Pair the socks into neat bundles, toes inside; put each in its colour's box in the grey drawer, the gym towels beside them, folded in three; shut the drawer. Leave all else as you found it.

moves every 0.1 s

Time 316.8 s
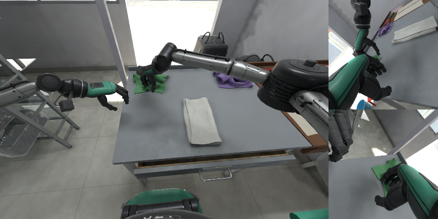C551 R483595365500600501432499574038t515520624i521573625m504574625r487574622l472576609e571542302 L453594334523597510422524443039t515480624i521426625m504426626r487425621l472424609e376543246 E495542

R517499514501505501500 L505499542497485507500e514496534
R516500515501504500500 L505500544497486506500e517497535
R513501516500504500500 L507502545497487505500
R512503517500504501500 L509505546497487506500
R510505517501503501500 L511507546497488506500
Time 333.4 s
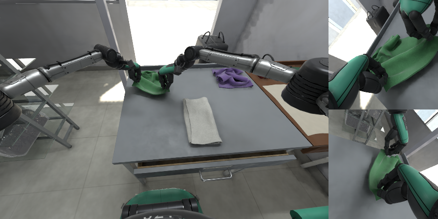C551 R502595369497600502412496548002t515535625i522551626m503552626r487547622l473549609e583540298 L462598380502600503450503413000t515452620i521445624m505446623r488447621l472445609e409544285 E495542

R501455499500498499500 L498454488500503500500r500501500e486478495
R501456497500498499500 L499455486500503500500
R500456493500497500500 L499456483499503499500t502491497
R500457490500497500500 L499456481499502500500
R500458486500497500500 L499457479499502500500i498509497m500502500
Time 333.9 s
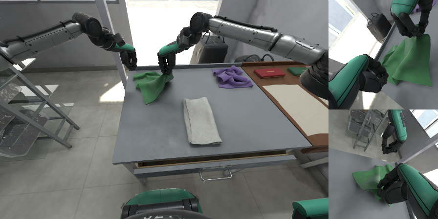C551 R502572366497600502410497544001t515535625i522551626m503552626r487547622l473549609e585529298 L461574371501600503446503416000t516452621i522445625m505446623r488448621l472446609e401534281 E495542

R500466487 L499466481499502500500t499506504i499503501m499501502r500505500l500506500
R500483493 L499483490t499505504r500501500l500502500
R500496498 Li500505500m500502501
R500501501499500500500 Lt501498499i500505498m500501500
L501501501500501500500t502488495i499509497m500504499
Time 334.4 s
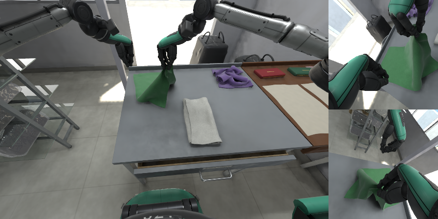C551 R502566363497600501410497543001t515535625i522551626m503552626r487547622l473549609e587526296 L460568367502600502445503417000t515457624i521447626m504447625r488449621l472448609e398531278 E495542

Lt503481492i499512495m500505498
Lt501491497i499507498m500502499
Lt501498500i500504499m501500500
hold
Lt501498499i500504499
Lm500501500
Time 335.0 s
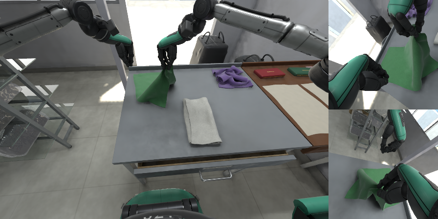C551 R502566363497600501410497543001t515535625i522551626m503552626r487547622l473549609e587526297 L461568368502600502444503417000t514457624i521447626m505448625r488449621l472448609e399531279 E495542

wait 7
Li500503499
hold
hold
R500500501 L502502496500498500500t501497499i500502499m500500499l500499500
R500501502 L505506491500497500500t500505500i500494500m499493500r499493501l499493501
R500503503 L509510485500495500500t500518501i501484502m500487501r499484501l499486501
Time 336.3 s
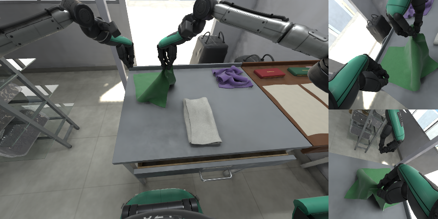C551 R502566364497600501410497543001t515535625i522551626m503552626r487547622l473549609e586527297 L462569366502600502446503416000t515458624i522447626m504447625r488448622l472446610e398531278 E495542

R500504505 L512513481500492500500t500525501i501478500m500477501r500480501l500478500
R500505507 L515517478500490500500t500521500i499481499m500482500r501487499l501485499
R500505507 L518520477500489500500r501490499l501491499
R500506508 L520522478500487500500t501504500i499496499r500493499l501494499
R500507508 L522522481500486500500
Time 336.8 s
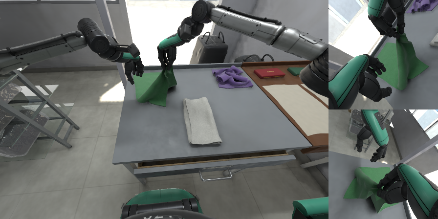C551 R502569367497600501410497542001t515535625i522551626m503552626r487547622l473549609e584528298 L470578355501600503463503407043t515482624i521424625m504425625r488426621l472425609e396534276 E495542

R500507508 L524521487500486500500m500499500
R500506508 L524519493500486500500
R500505508 L525518497500485500500e523504517
R500505506 L526517499500485500500e526504518
R500505505 L526515499500486500500e528505517
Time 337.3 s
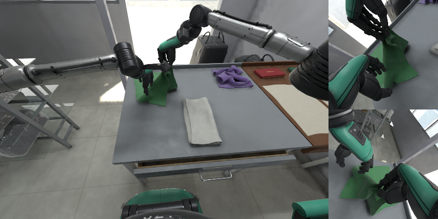C551 R502572371497600501409497542001t515535625i522551626m503552626r487547622l473549609e581530299 L483589351501600503490504401044t515483625i521424625m504424625r487423621l473422609e406537283 E495542

R500505506 L525515499500486500500
R500505506 L523515500500485500500
R500505506 L521517501500485500500
R500505506 L518520502501486500500
R500506507 L515522503501487501500
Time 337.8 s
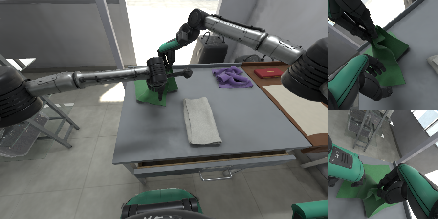C551 R502575375497600501410497542001t515535625i522551626m503552626r487547622l473549609e578532301 L495598352500600504517504401044t515483625i521424625m504424625r487423621l473422609e421542290 E495542

R500506506 L510524504500490501500
R500505505 L507523506500493500500
R500504504 L503518505500495500500
R500502503 L502512504500497500500e508503501
R500501501
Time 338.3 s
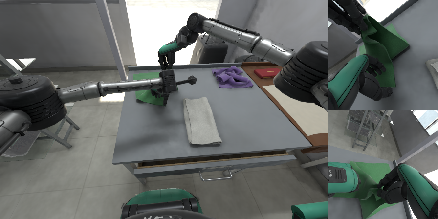C551 R502578377497600501410497543001t515535625i522551626m503552626r487547622l473549609e576533301 L498609354499600503529503404044t515483625i521424625m504424625r487423621l473422609e430547292 E495542

R500500500
L500500500
L500500500
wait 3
R500499499
hold
hold
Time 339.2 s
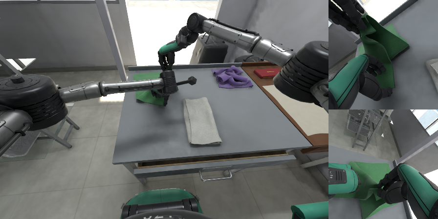C551 R502578377497600501410497543001t515535625i522551626m503552626r487547622l473549609e576533301 L498609355499600503529503404044t515483625i521424625m504424625r487423621l473422609e430547292 E495542

hold
L499500501
L499500502
L499500504
L499500505
L498501506
